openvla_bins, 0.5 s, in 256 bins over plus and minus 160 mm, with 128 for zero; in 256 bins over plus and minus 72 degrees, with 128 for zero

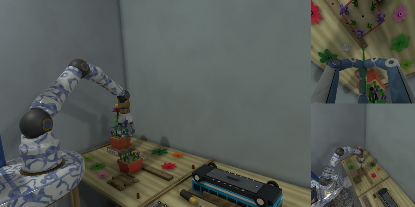R -172 202 1353, 7 98 18, -94 0 34, 2, tips 0 -7 132, 8 5 132, -8 5 132. Base. Camera 599, -6 -98 -18

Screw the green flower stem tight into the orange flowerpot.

128 116 125 128 128 128 0 128 130 127 124 127 125 132 126 125 128 128 128
